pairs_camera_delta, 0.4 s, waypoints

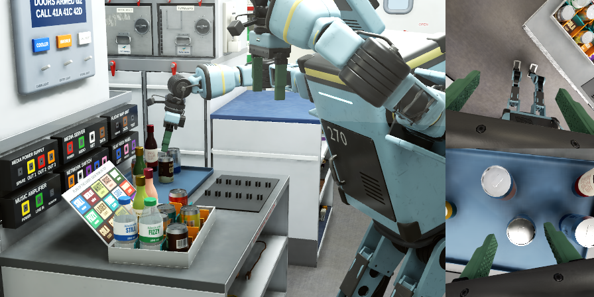R -195 -10 2103, -25 94 21, -7 -24 97, 68. L 96 -124 1319, 0 97 25, -33 -23 92, 110. Base. Camera 639, 0 -97 -25

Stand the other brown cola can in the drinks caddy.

R: position x=+1 y=+46 z=+10 | L: position x=+0 y=+0 z=+0 | base forward=+0 left=+0 turn_left=+0.0
